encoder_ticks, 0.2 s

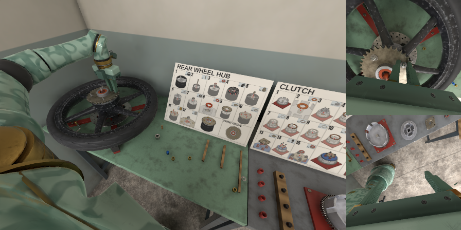R joints 30 137 -22 114 161 -93 29, 313 -477 341, 1 1 -100, 1 -100 -1, 110. L joints 94 82 -85 76 -127 110 -29, 434 606 162, 0 0 -100, 21 -98 -1, 17. Torso joints 292. Base. Head 35 45. Camera 151 47 530, 58 41 -71, 57 -82 0
2388,3605,1795,3342,3874,985,2377,110,3123,2977,1086,2912,604,3305,1714,17,292,0,0,2048,2445,2559

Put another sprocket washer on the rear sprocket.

2388,3605,1796,3343,3874,985,2377,110,3122,2977,1086,2910,604,3304,1713,32,292,0,0,2048,2444,2560
